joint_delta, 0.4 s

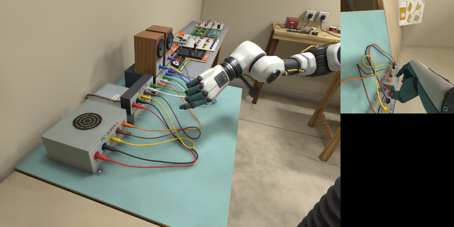R joints -6 55 118 41 -37 -45, 514 -394 129, 68 -37 -63, 53 85 7, 25, tips 15 19 125, 15 75 125, 6 43 74, -10 41 65, -21 38 59. Torso joints 338. Base. Camera 694 102 464, -21 -78 -59, -97 22 6

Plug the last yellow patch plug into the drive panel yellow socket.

R423491624378450629499t500500500i500500500m500500499r500500500l500500500 B500500500
